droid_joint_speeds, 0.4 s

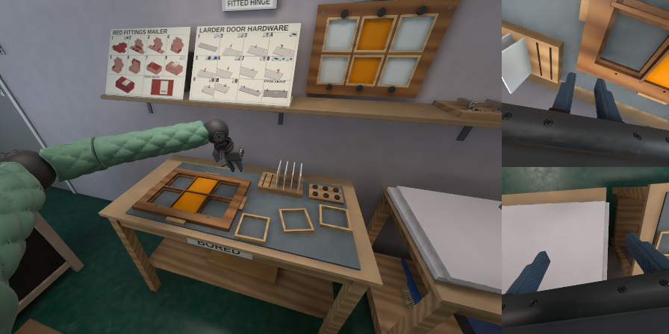R joints -58 85 81 126 101 -109 33, 485 -560 286, 0 0 -100, 0 100 0, 110. L joints 86 47 -85 110 79 -71 56, 799 136 137, 30 -26 -92, 17 96 -21, 28. Torso joints 445. Base. Head 6 32. Camera 148 7 566, 84 9 -54, 10 -99 0

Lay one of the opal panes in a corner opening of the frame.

[0.00, 0.00, 0.00, 0.01, 0.00, 0.00, 0.00, 0.00, 0.15, -0.52, -0.10, -0.30, -0.17, -0.31, 0.16, 0.74, 0.002, 0.000, 0.000, 0.000, 0.00, 0.00]
